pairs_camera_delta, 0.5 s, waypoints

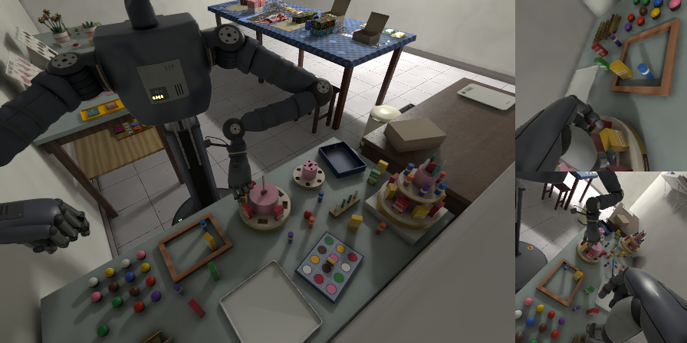R -352 125 439, 5 69 73, 83 -44 35, 25, tips 15 19 125, 15 74 125, 6 43 74, -10 40 66, -21 39 59. L -52 77 816, 24 68 70, 10 -73 68, 23, tips 15 -20 124, 15 -72 125, 7 -45 63, -10 -42 56, -22 -42 51. Base. Camera 740, -5 -69 -73

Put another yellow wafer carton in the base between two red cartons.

R: position x=+0 y=+0 z=+0 rotation rx=+0.1 ry=-0.1 rz=-0.1 grip=+1 thumb thumb_x=+0 thumb_y=+0 thumb_z=+0 index index_x=+0 index_y=+1 index_z=+0 middle middle_x=+0 middle_y=+0 middle_z=+0 ring ring_x=+0 ring_y=+0 ring_z=-1 little little_x=+0 little_y=+0 little_z=-1 | L: position x=+35 y=+22 z=-77 rotation rx=-0.5 ry=-10.9 rz=-5.5 grip=+5 thumb thumb_x=+0 thumb_y=+3 thumb_z=+0 index index_x=+0 index_y=-4 index_z=+0 middle middle_x=-1 middle_y=+1 middle_z=+10 ring ring_x=+0 ring_y=+1 ring_z=+6 little little_x=+1 little_y=+4 little_z=+7
